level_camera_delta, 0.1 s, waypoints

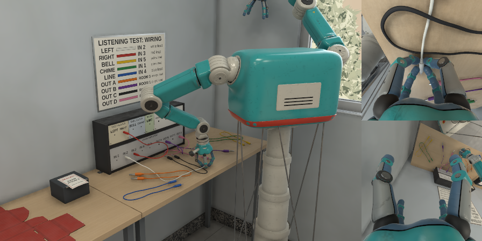R 403 -3 1953, -13 98 12, -91 -7 -40, 126, tips 0 -73 123, 72 0 123, 0 72 123, -72 0 123. L 119 711 1598, 12 98 12, -99 12 -1, 16, tips 0 14 123, 14 0 123, 0 -16 123, -15 0 123. Base. Camera 1485, 0 29 96, 100 1 0

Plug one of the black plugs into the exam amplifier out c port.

R500500500499501499500 L500502500500499500484t500497499i495500499m500506498r506500498 B499500501
